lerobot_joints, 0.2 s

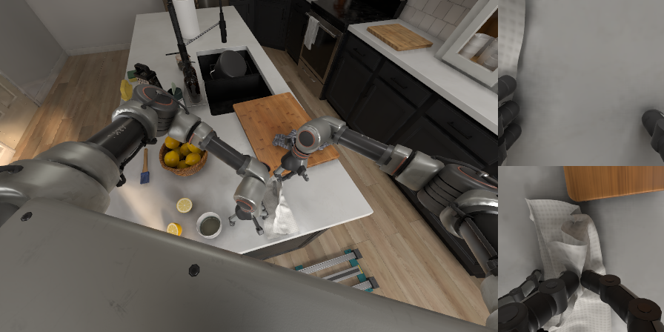R joints 64 21 -83 82 -101 77 -62, 496 -16 109, -12 21 -97, 49 -84 -24, 0, tips 0 -11 146, 23 98 133, 0 7 148, -23 99 133. L joints 75 18 -120 107 -118 65 -133, 340 83 18, 3 4 -100, -59 80 1, 106, tips 0 63 145, 23 -61 146, 0 -61 147, -23 -61 147. Torso joints 918. Base. Head 15 56. Camera 118 18 722, 54 14 -83, 26 -97 0
{"right_j1.pos": 64.0, "right_j2.pos": 21.5, "right_j3.pos": -83.1, "right_j4.pos": 82.3, "right_j5.pos": -101.2, "right_j6.pos": 77.0, "right_j7.pos": -62.1, "right_grip.pos": 0, "right_thumb_x.pos": 0.0, "right_thumb_y.pos": -10.9, "right_thumb_z.pos": 146.0, "right_index_x.pos": 23.0, "right_index_y.pos": 97.8, "right_index_z.pos": 133.4, "right_middle_x.pos": 0.0, "right_middle_y.pos": 6.6, "right_middle_z.pos": 148.1, "right_ring_x.pos": -23.0, "right_ring_y.pos": 98.8, "right_ring_z.pos": 132.7, "left_j1.pos": 75.3, "left_j2.pos": 18.1, "left_j3.pos": -120.0, "left_j4.pos": 107.5, "left_j5.pos": -117.8, "left_j6.pos": 65.5, "left_j7.pos": -133.4, "left_grip.pos": 84, "left_thumb_x.pos": 0.0, "left_thumb_y.pos": 62.7, "left_thumb_z.pos": 144.7, "left_index_x.pos": 23.0, "left_index_y.pos": -61.2, "left_index_z.pos": 146.1, "left_middle_x.pos": 0.0, "left_middle_y.pos": -60.6, "left_middle_z.pos": 146.7, "left_ring_x.pos": -23.0, "left_ring_y.pos": -60.7, "left_ring_z.pos": 146.8, "t1.pos": 918.3, "forward.pos": 0.0, "left.pos": 0.0, "turn_left.pos": 0.0, "pan.pos": 14.9, "tilt.pos": 56.1}

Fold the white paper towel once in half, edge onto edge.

{"right_j1.pos": 64.0, "right_j2.pos": 23.4, "right_j3.pos": -82.8, "right_j4.pos": 81.4, "right_j5.pos": -100.3, "right_j6.pos": 76.9, "right_j7.pos": -64.9, "right_grip.pos": 0, "right_thumb_x.pos": 0.0, "right_thumb_y.pos": -6.2, "right_thumb_z.pos": 144.2, "right_index_x.pos": 23.0, "right_index_y.pos": 96.4, "right_index_z.pos": 134.3, "right_middle_x.pos": 0.0, "right_middle_y.pos": -0.8, "right_middle_z.pos": 145.0, "right_ring_x.pos": -23.0, "right_ring_y.pos": 98.6, "right_ring_z.pos": 132.9, "left_j1.pos": 75.2, "left_j2.pos": 17.6, "left_j3.pos": -120.1, "left_j4.pos": 106.7, "left_j5.pos": -117.3, "left_j6.pos": 66.0, "left_j7.pos": -133.6, "left_grip.pos": 84, "left_thumb_x.pos": 0.0, "left_thumb_y.pos": 62.4, "left_thumb_z.pos": 144.7, "left_index_x.pos": 23.0, "left_index_y.pos": -59.3, "left_index_z.pos": 146.9, "left_middle_x.pos": 0.0, "left_middle_y.pos": -61.2, "left_middle_z.pos": 146.6, "left_ring_x.pos": -23.0, "left_ring_y.pos": -60.9, "left_ring_z.pos": 146.7, "t1.pos": 918.1, "forward.pos": 0.1, "left.pos": 0.0, "turn_left.pos": 0.0, "pan.pos": 15.0, "tilt.pos": 56.1}
